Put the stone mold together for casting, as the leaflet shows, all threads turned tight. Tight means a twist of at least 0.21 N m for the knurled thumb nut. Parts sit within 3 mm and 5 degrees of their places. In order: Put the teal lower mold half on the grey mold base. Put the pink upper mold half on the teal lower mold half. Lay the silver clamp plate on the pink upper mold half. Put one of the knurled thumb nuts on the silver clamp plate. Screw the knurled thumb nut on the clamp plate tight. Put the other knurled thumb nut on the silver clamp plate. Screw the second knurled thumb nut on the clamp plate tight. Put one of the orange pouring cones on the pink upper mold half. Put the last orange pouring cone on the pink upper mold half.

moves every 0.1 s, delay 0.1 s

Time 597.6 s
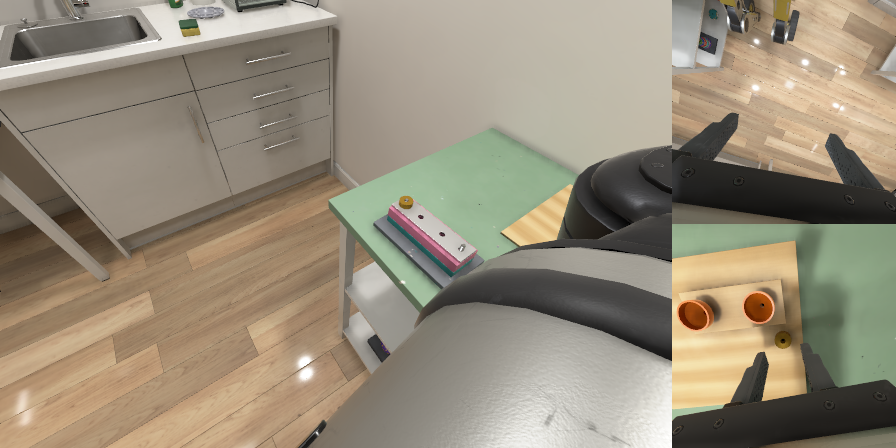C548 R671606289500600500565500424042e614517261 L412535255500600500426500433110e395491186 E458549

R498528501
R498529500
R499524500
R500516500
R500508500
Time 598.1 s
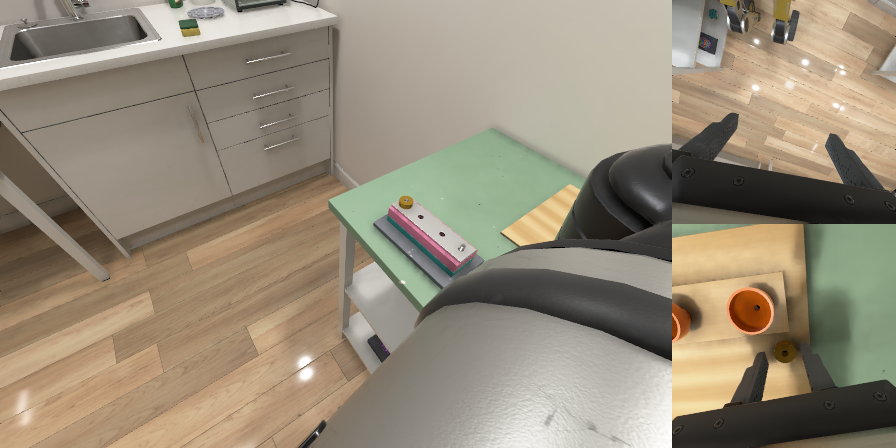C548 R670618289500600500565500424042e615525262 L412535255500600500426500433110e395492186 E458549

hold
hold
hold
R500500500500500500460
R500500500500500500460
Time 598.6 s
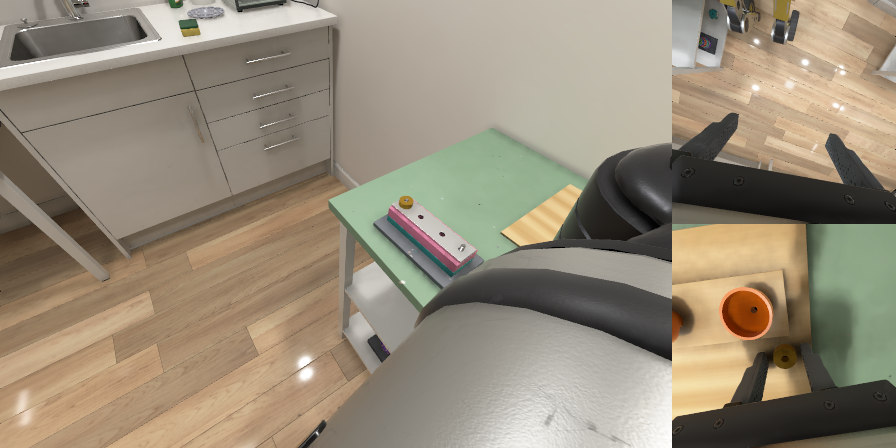C548 R670621289500600500565500424028e615527262 L412535255500600500426500433110e395491186 E458549

R500500500500500500472
hold
R500494500
R500483500
R498469502
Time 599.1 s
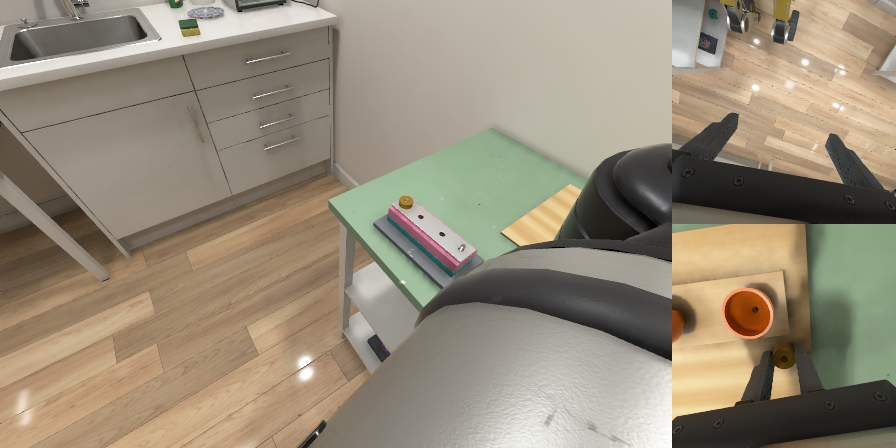C548 R670619289500600500565500424027e615526262 L412535255500600500426500433110e394491186 E458549

R493456507
R482456519501499501500
R469469534501496501500
R461485544500485501500
R460496545500470500500e496485513
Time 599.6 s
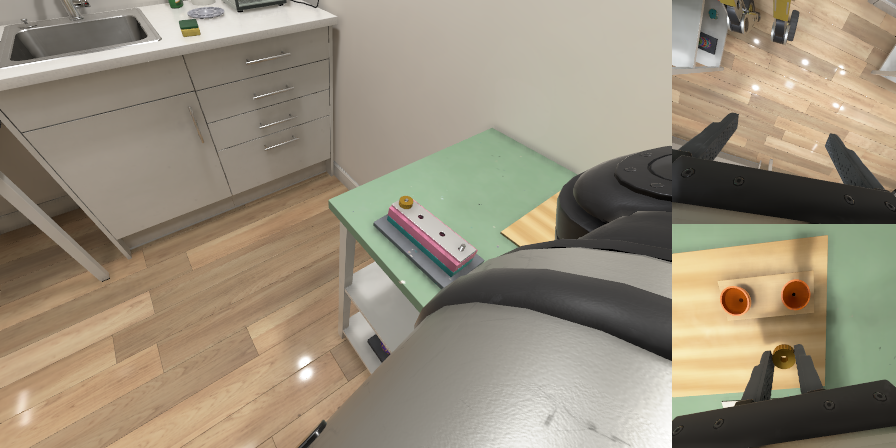C548 R658600302500600500572500430027e611505264 L412535255500600500426500433110e395491186 E458549

R462500543500458500500e499495510
R464500540500454500500
R465499539500453501500
R465500539500453501500
R463500538500453500500
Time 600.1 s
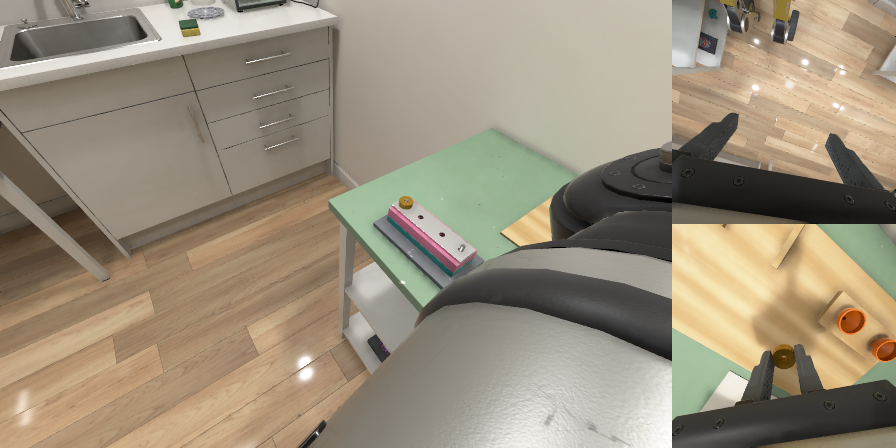C548 R639600323500600500600500505027e611504271 L412535255500600500426500433110e395492186 E458549

R461500535501454500500
R458500531501454500500e501506512
R456500527500453500500e501507512
R453500522500453500500
R451500516500453501500
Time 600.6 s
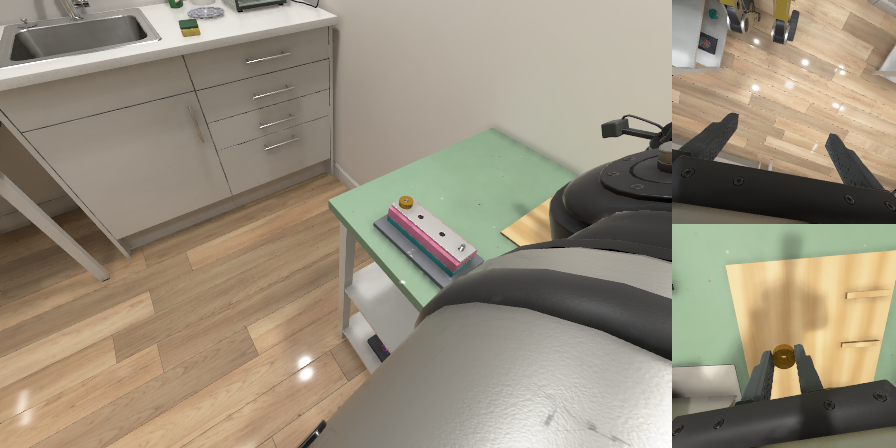C548 R619600338501600500567499574027e611506277 L412535255500600500426500433110e394492186 E458549

R449500510500454501500
R448500505500454500500
R448500499500453500500e500503507
R449500493500453500500e500504506
R449500489500453500500e500503507
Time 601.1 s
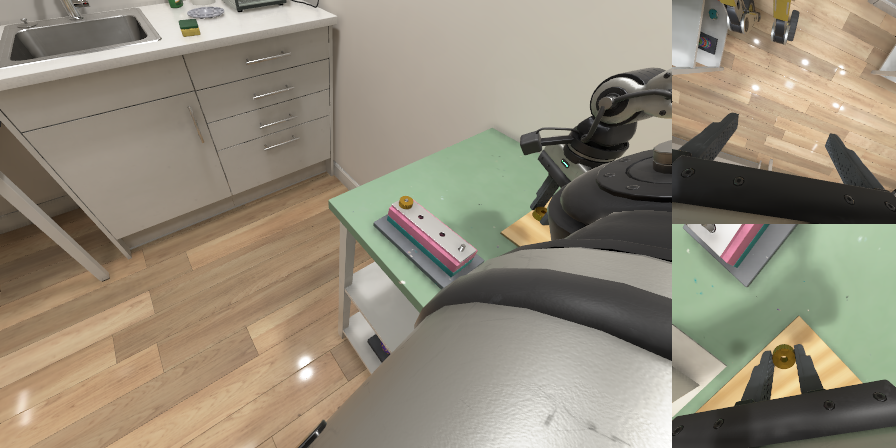C548 R589600341500600500478500598027e610507283 L412535255500600500426500433110e395492186 E458549

R450500485500454500500e499502508
R450501483500459501500e498502511
R451501481499468501500e497504515
R458500484499479500500e497507517
R470500489500491500500
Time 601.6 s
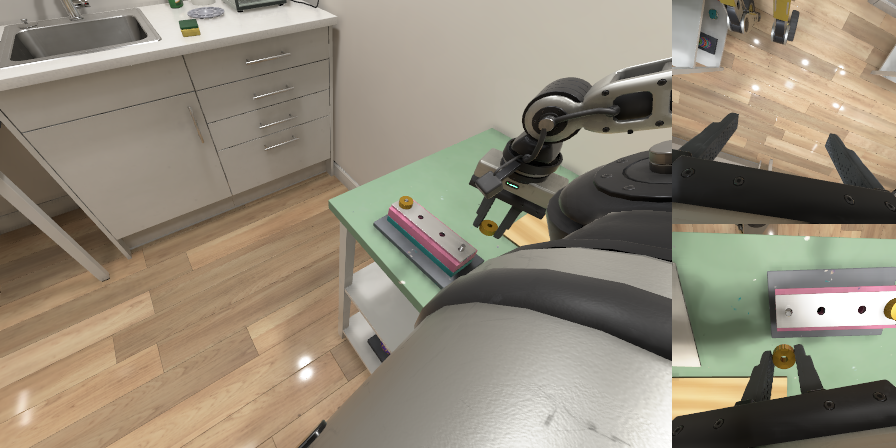C548 R565600333500600500424500565027e609508288 L412535255500600500426500433110e395492186 E458549

R483500494
R493500497
hold
R500500500
hold
R500500500
R499502499
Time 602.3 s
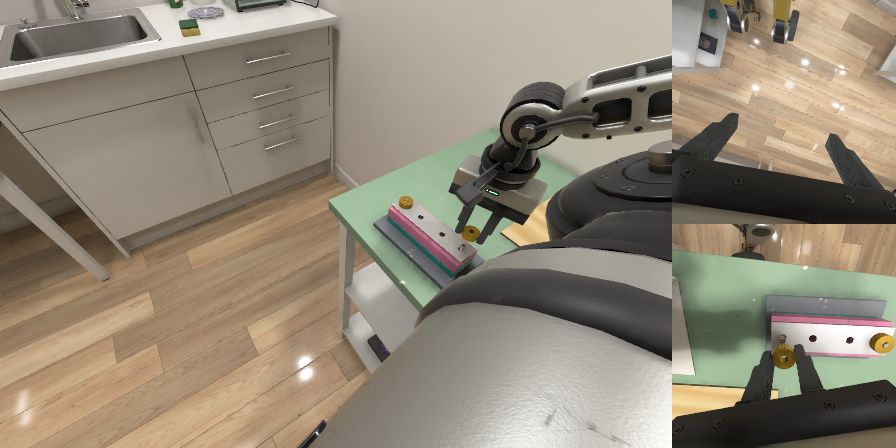C548 R559600330500600500422500562027e609510292 L412535255500600500426500433110e395492186 E458549

R498503498
R497503497
R497503497
R498503497
R498503497
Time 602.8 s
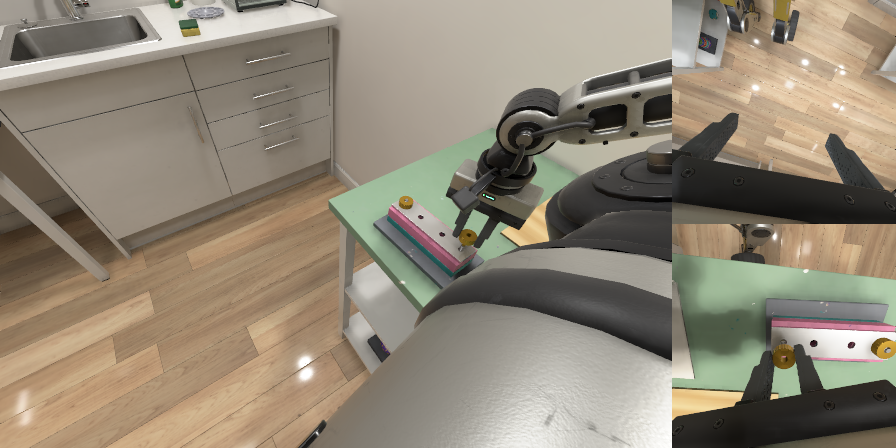C548 R558602329500600500422500562027e608510293 L412535255500600500426500433110e395492186 E458549

R498503497
R498503498
R500504499
R500504500
R500504501
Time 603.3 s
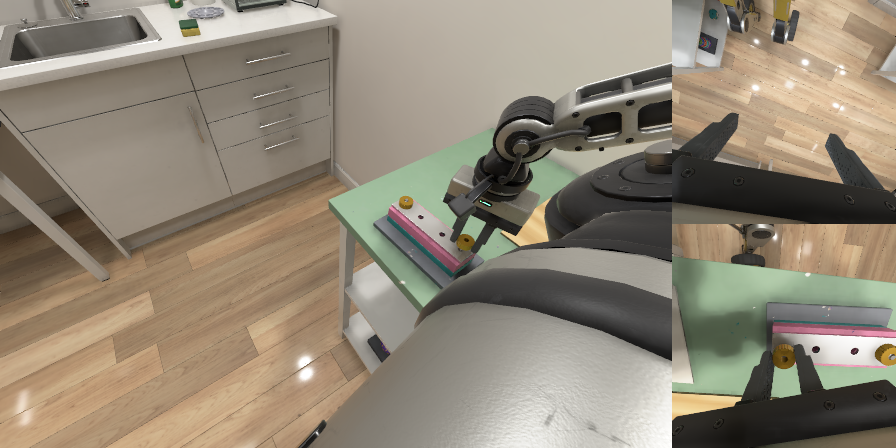C548 R557604328500600500422500562027e608511295 L412535255500600500426500433110e395492186 E458549

R500504500
R500504500
R500504500
R500504500
R500503500
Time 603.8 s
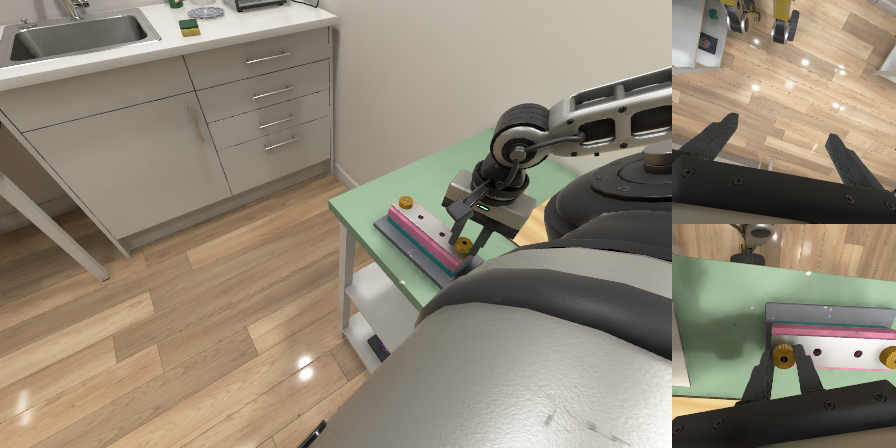C548 R557606328500600500422500562027e608511296 L412535255500600500426500433110e395492186 E458549

R500502500
R500500500
hold
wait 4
R500500500500515500500
R500500501500532500500
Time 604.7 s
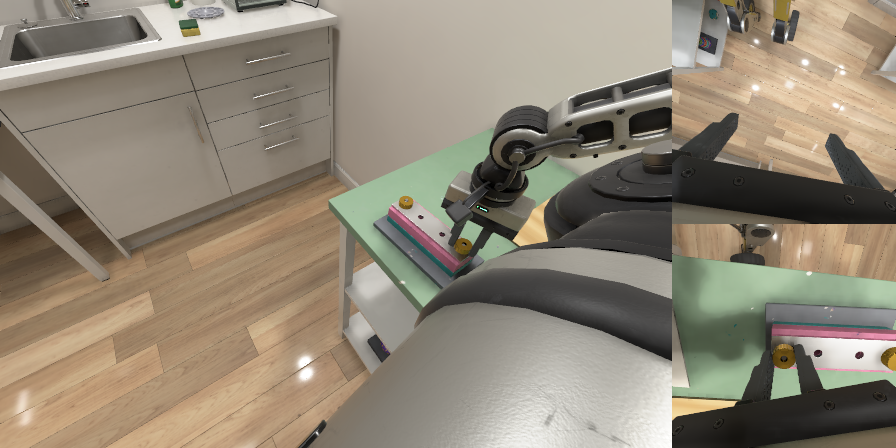C548 R557606328500600500423500564027e608511296 L412535255500600500426500433110e395492186 E458549

R500500501500545500500
R500500500500552500500
R501500500500556500500e501505498
R501500500500557500500
R501500500500557500500
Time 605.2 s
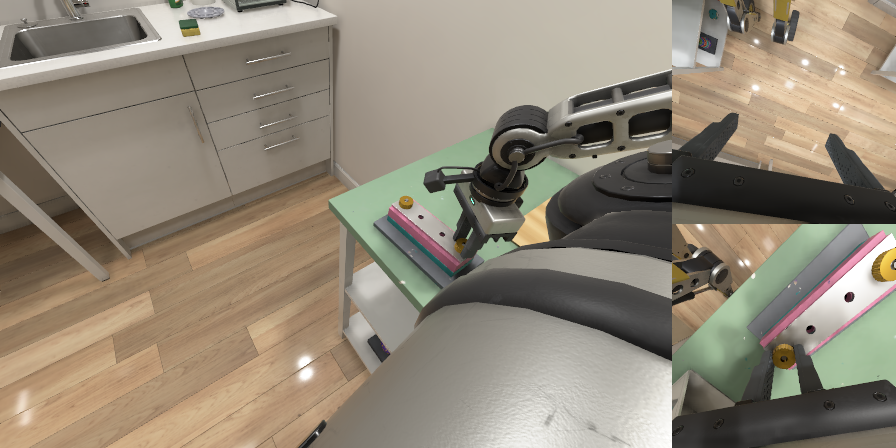C548 R557606328500600500501500600027e608512296 L412535255500600500426500433110e395491186 E458549

R500500500500557500500e502505498
R500500500500557500500
R500500500500557500500
R500500500500557500500
R500500500500557500500e502505498
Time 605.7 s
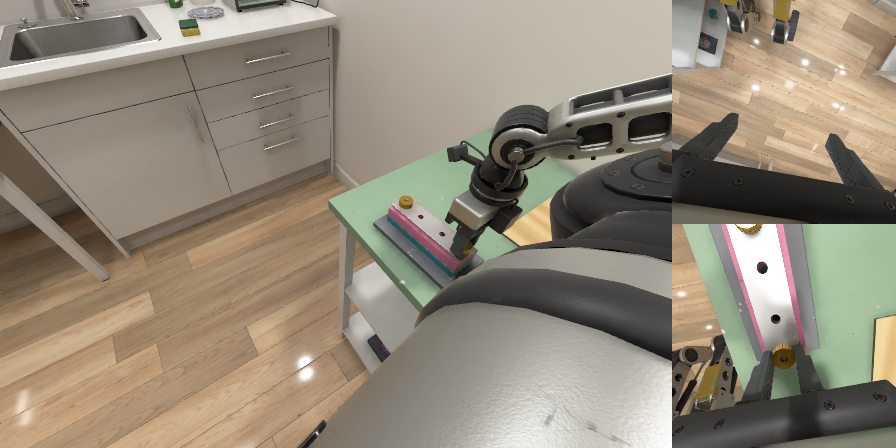C548 R557606328500600500591500540027e609514295 L412535255500600500426500433110e395491186 E458549

R500500500500556500500
R500500500500556500500
R500500500500557500500e502504498
R500500500500557500500
R500500500500557500500
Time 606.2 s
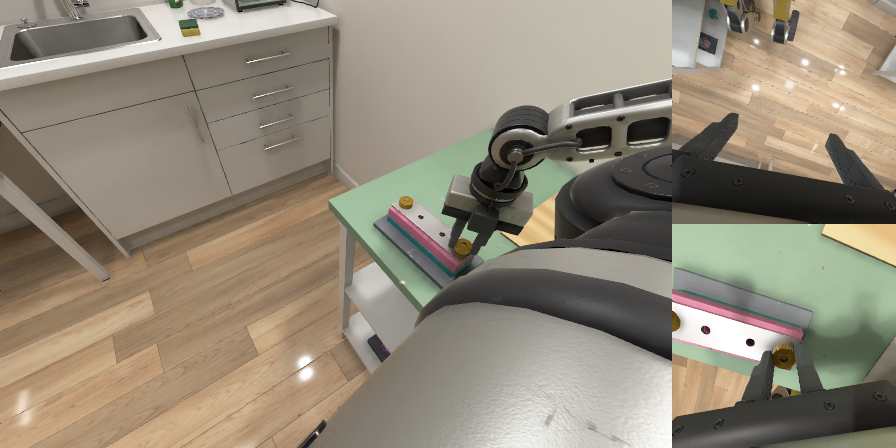C548 R557607328500600500581500442027e610517294 L412535255500600500426500433110e394492186 E458549

R500500500500557500500e502506497
R500500500500557500500
R500500500500555500500
R500500500500549500500
R500500500500540500500
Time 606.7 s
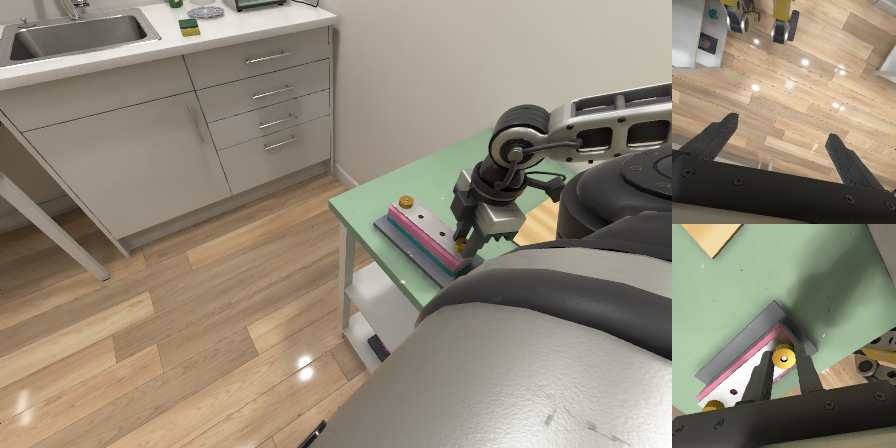C548 R557606328500600500504500400027e610518293 L412535255500600500426500433110e395491186 E458549

R500500500500523500500
R500500500500508500500
hold
hold
R500501500500484500510
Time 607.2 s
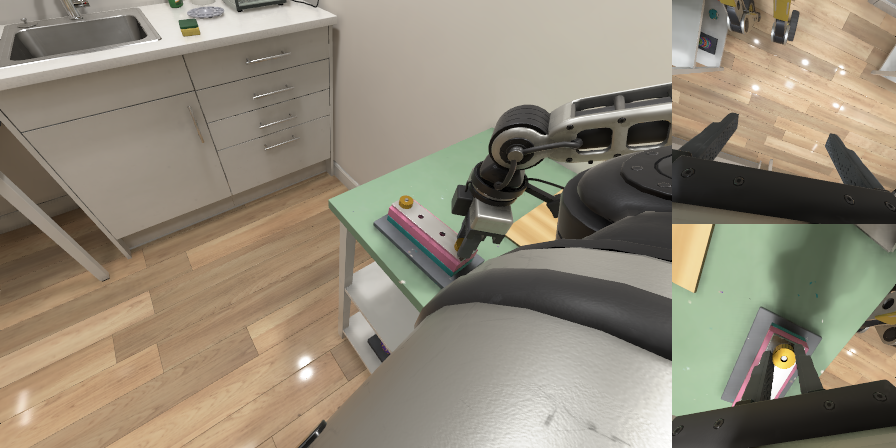C548 R557606328500600500475500403027e610518293 L412535255500600500426500433110e395491186 E458549

R500501500500467500500e500500501
R500501500500452500500
R500500501500444500500
R500500500500441500500e499497501
R500500500500440500500
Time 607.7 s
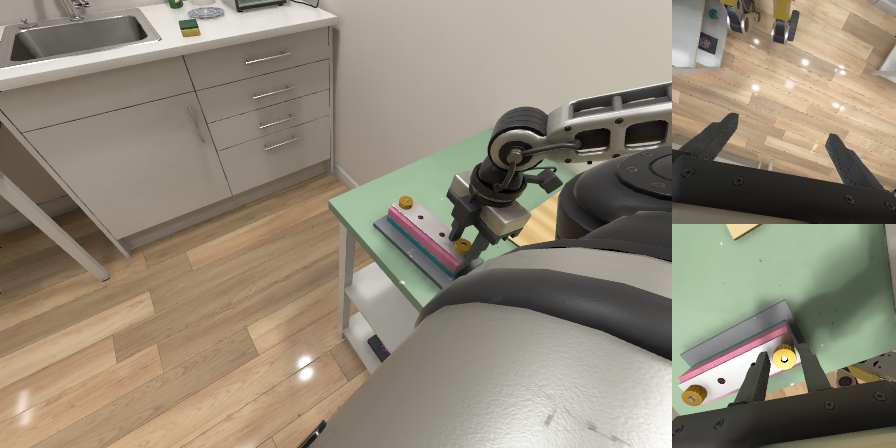C548 R557607328500600500547500412037e610517294 L412535255500600500426500433110e395492186 E458549

R500499500500440500500
R500499500500440500500e499497501
R500500500500440500500
R500500500500440500500
R500500500500440500500e499497501
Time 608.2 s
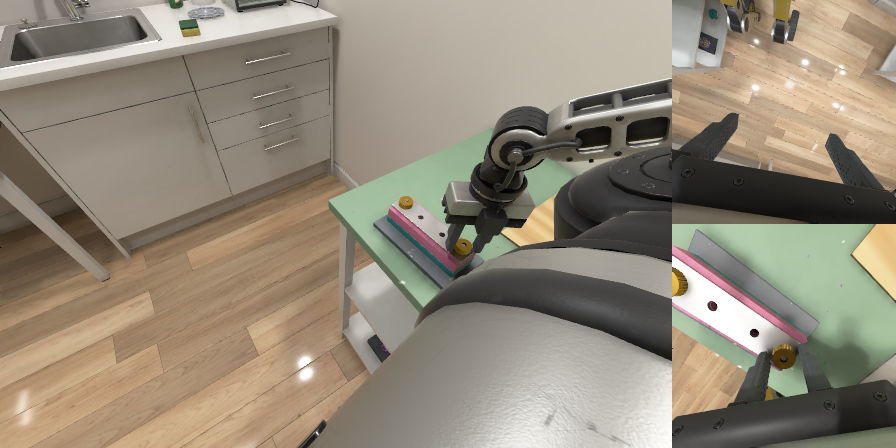C548 R557607328500600500599500513037e609515295 L412535255500600500426500433110e394492186 E458549

R500500500500440500500
R500500500500440500500
R500500500500440500500
R500500500500440500500e498498501
R500500500500440500500
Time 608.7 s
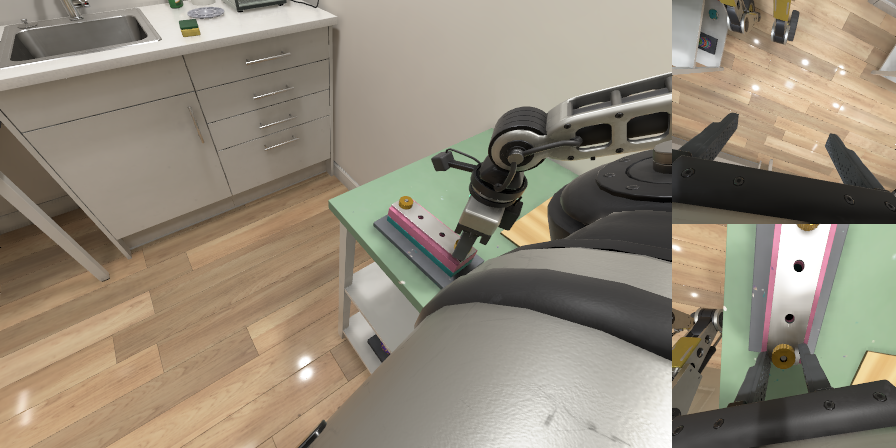C548 R557607328500600500533500594037e608513296 L412535255500600500426500433110e395492186 E458549

R500500500500440500500
R500500500499440500500e499498502
R500500500499440500500
R500500500500442500500
R500500500500448500500
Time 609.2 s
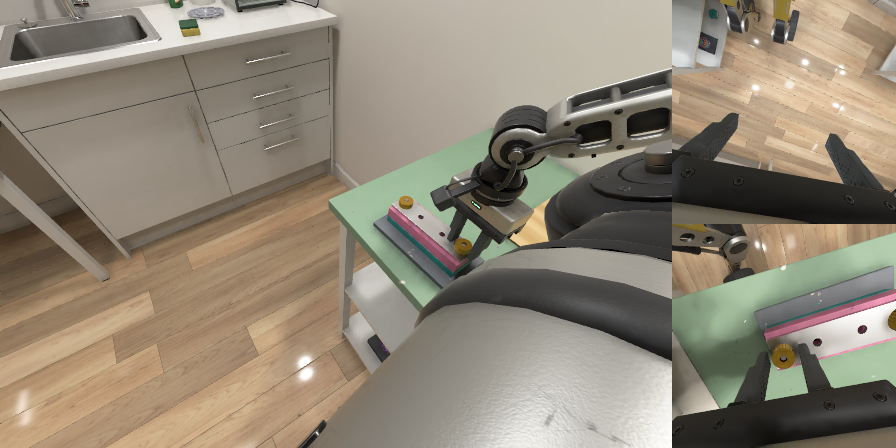C548 R557607328500600500440500580037e608512296 L412535255500600500426500433110e395491186 E458549

R500500500500461500464
R500500500500492500500e501502499
R500500500500523500500
R500500500500545500500
R500500500500556500500
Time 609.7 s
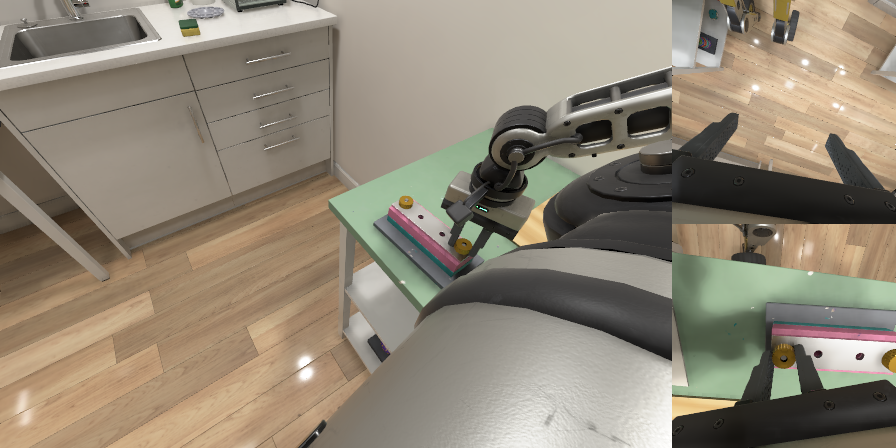C548 R557607328500600500426500567027e607511297 L412535255500600500426500433110e394491186 E458549

R500500500500560500500e503505497
R500500500500560500500
R500500500500560500500
R500500500500560500500
R500500500500560500500e501505498
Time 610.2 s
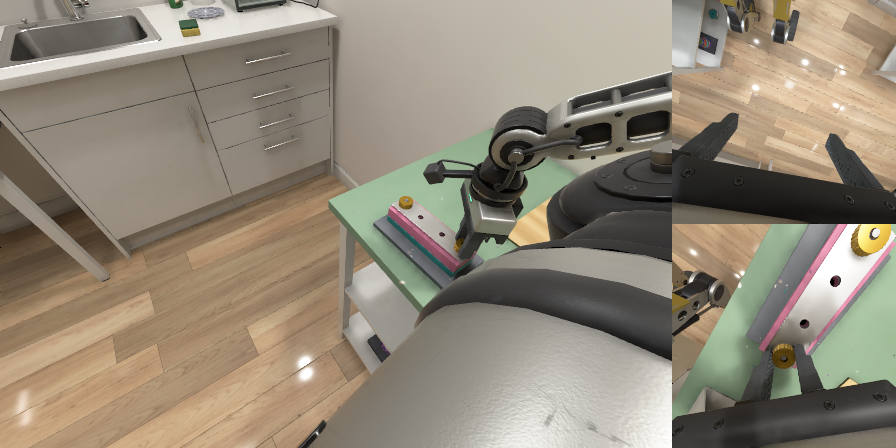C548 R557607328500600500536500593027e608513296 L412535255500600500426500433110e395492186 E458549

R500500500500560500500
R500500500500560500500
R500500500500560500500e502505498
R500500500500560500500
R500500501500560500500
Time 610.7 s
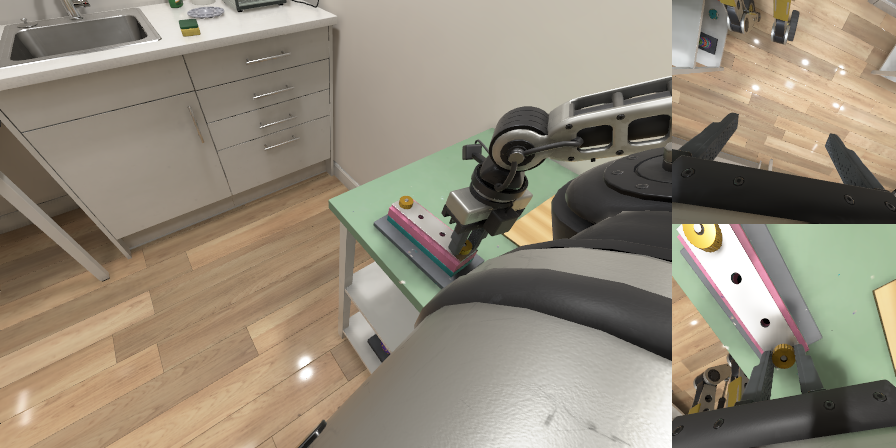C548 R557607328500600500598500522027e609515295 L412535255500600500426500433110e395492186 E458549

R500500501500560500500e502504498
R500500501500560500500
R500500500500560500500
R500500500500560500500e501506498
R500500500500560500500
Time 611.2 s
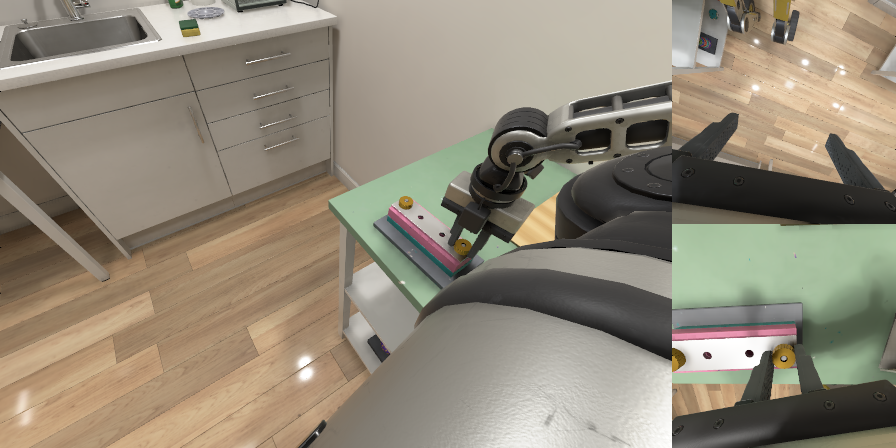C548 R557607328500600500555500416027e610517294 L412535255500600500426500433110e395492186 E458549

R500500500500559500500
R500500500500552500500
R500500500500542500500e501503499
R500500500500525500500
hold
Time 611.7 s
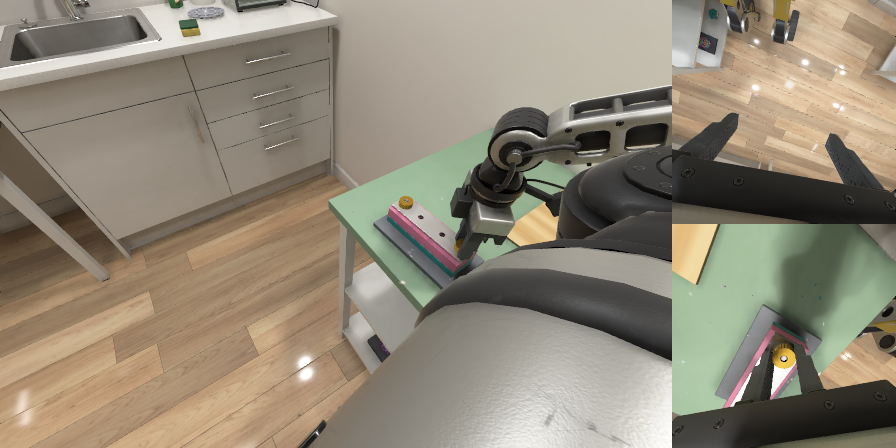C548 R557607328500600500476500403027e610519293 L412535255500600500426500433110e394492186 E458549

R500500500500502500500
hold
hold
R500500500500483500510
R500500500500465500509e500499500
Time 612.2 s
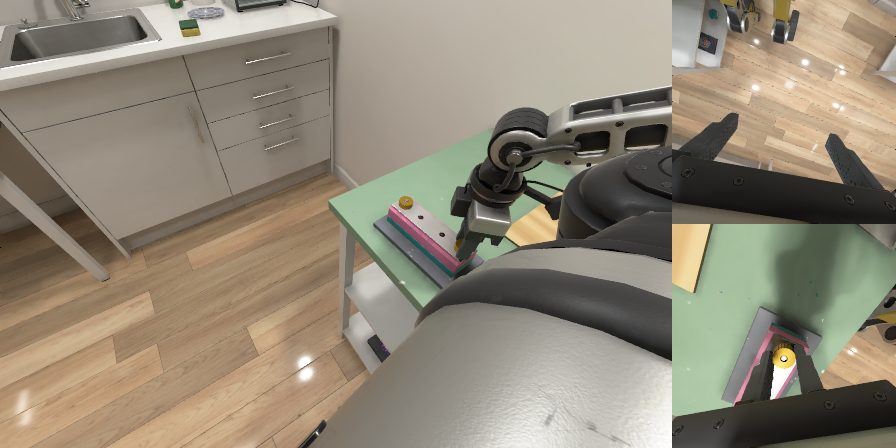C548 R557607328500600500477500403027e610519293 L412535255500600500426500433110e394492186 E458549

R500500500500452500500
R501500500500445500500
R501500500500441500500e499496501
R500500500500440500500
R500500500500440500500
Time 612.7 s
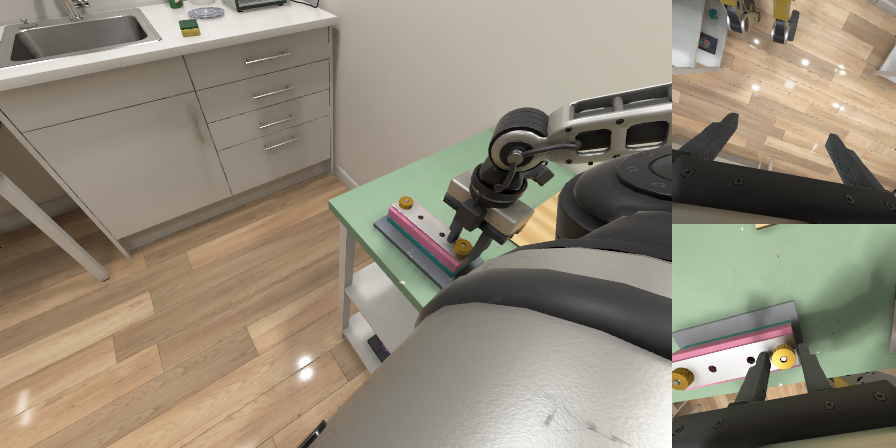C548 R557607328500600500565500424036e610517294 L412535255500600500426500433110e395492186 E458549

R500500500500440500500e499497501
R500500500500440500500
R500500500500440500500
R500500500500440500500e499498501
R499500500500440500500
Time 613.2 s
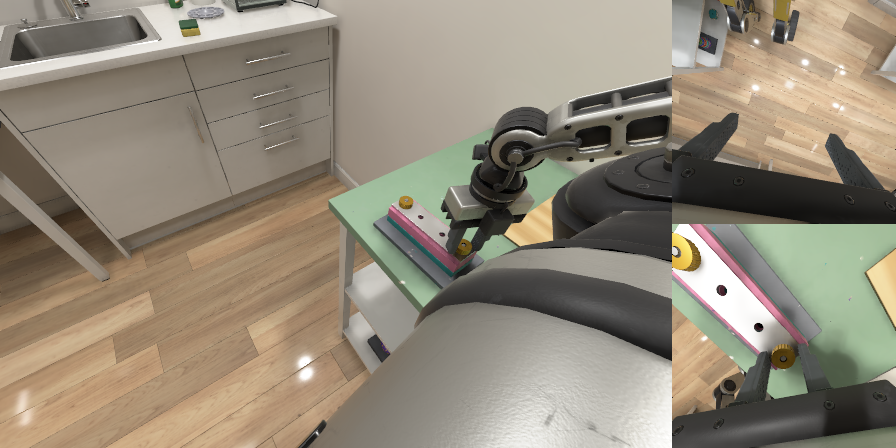C548 R557607328500600500597500524036e609515295 L412535255500600500426500433110e395492186 E458549

R500500500500440500500
R500500500500440500500
R500500500500440500500e499497501
R500500500500440500500
R500500500500440500500
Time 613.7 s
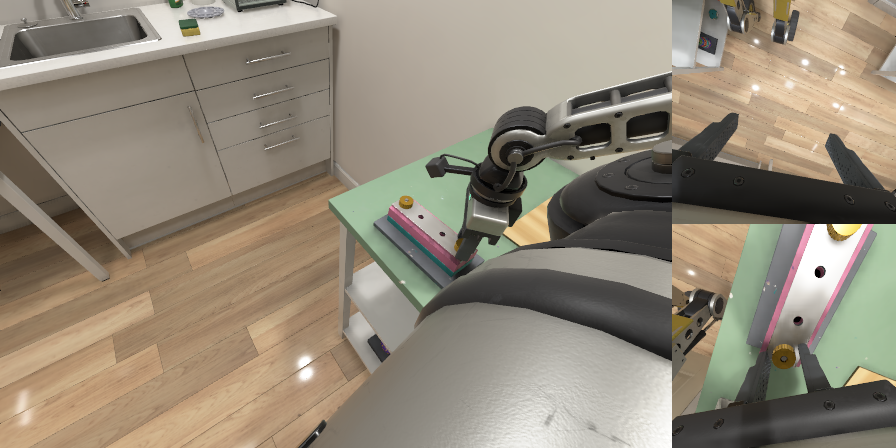C548 R557607328500600500523500597036e608513296 L412535255500600500426500433110e395491186 E458549

R500500500500440500500
R500500500500440500500e499498501
R500500500500442500500
R500500500499448500500
R500500500499461500464
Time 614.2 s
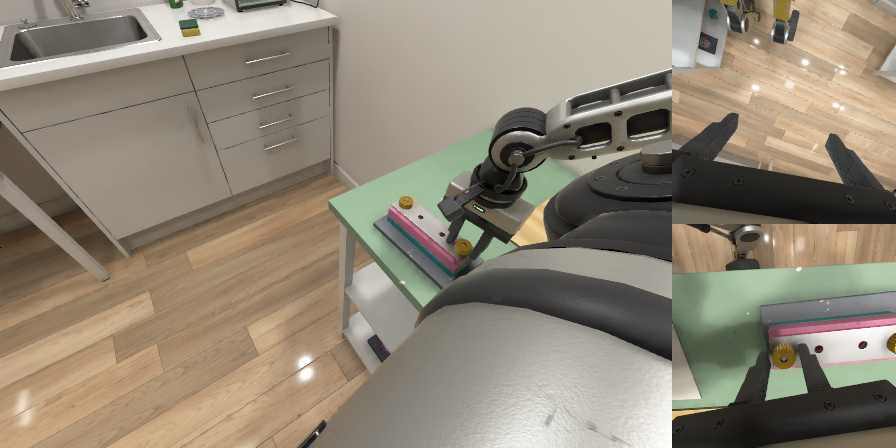C548 R557607328500600500420500560036e607511297 L412535255500600500426500433110e394492186 E458549

R500500500500492500500
R501500500500523500500e502504497
R500500500500545500500
R500500500500556500500
R500500500500560500500
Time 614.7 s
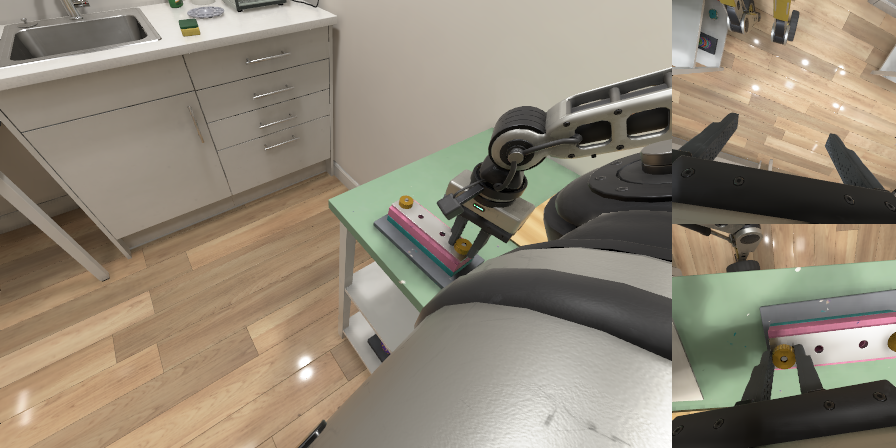C548 R557607328500600500451500587027e607511297 L412535255500600500426500433110e395491186 E458549

R500500500500560500500e503505497
R500500500500560500500
R500500500500560500500
R500500500500560500500
R500500500500560500500e502506497
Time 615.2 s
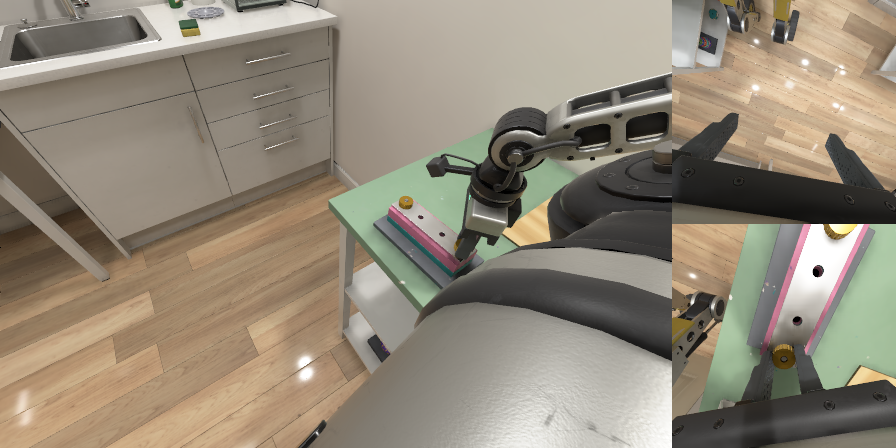C548 R557607328500600500555500583027e608513296 L412535255500600500426500433110e395492186 E458549

R500500500500560500500
R500500500500560500500
R500500500500560500500
R500500500500560500500e502505498
R500500500500560500500
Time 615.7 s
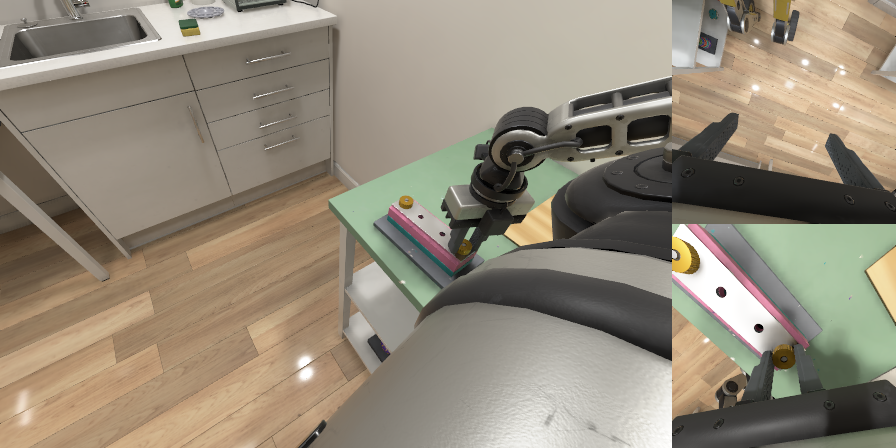C548 R557607328500600500599500489027e609516295 L412535255500600500426500433110e395491186 E458549

R500500500500560500500
R500500500500560500500e502504498
R500500500500560500500
R500500500500560500500
R500500500500559500500e502506497
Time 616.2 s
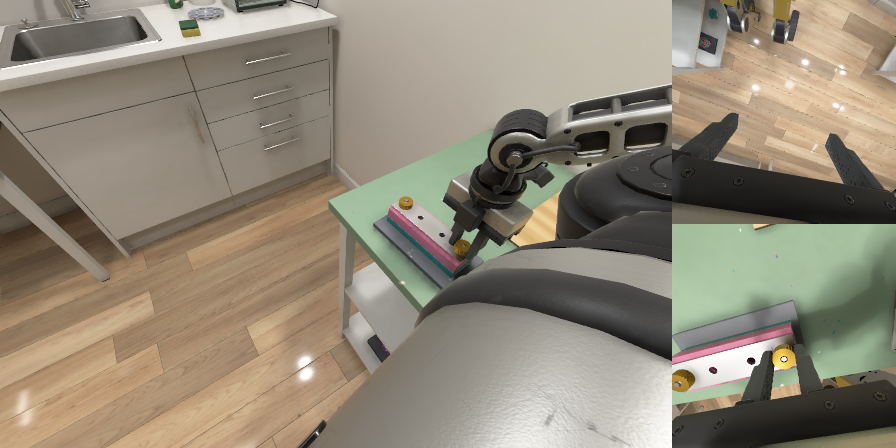C548 R557608328500600500545500411027e610518294 L412535255500600500426500433110e394492186 E458549

R500500500500552500500
R500500500500542500500
R500500500500525500500
hold
R500500500500502500500
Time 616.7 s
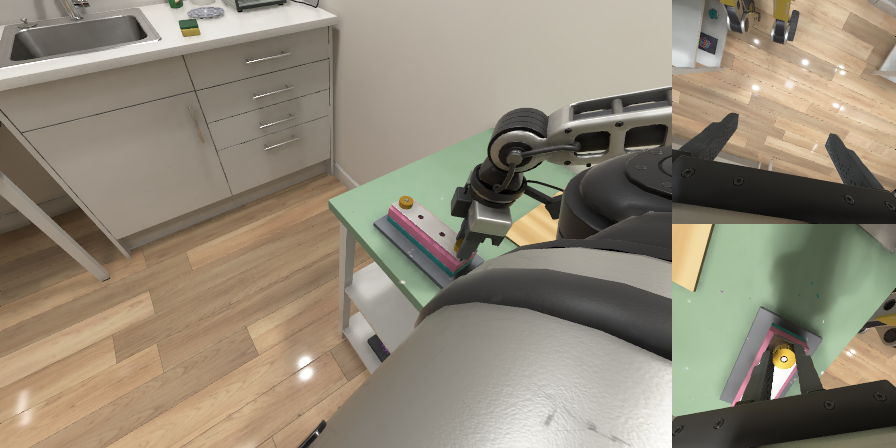C548 R557607328500600500475500403027e610519293 L412535255500600500426500433110e395492186 E458549

hold
hold
R500500500500483500510
R500500500500465500500
R500500500500452500500e499498501
